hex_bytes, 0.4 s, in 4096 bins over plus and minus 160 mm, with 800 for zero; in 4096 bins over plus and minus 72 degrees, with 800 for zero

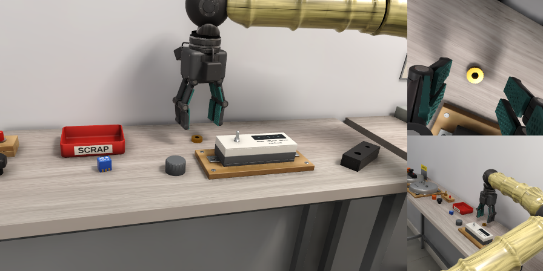R 11 275 723, 0 100 1, 90 0 44, 67. Camera 1183, 3 40 91, 100 -7 0

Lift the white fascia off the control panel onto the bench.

5F292B4BB80D7FFC4D566
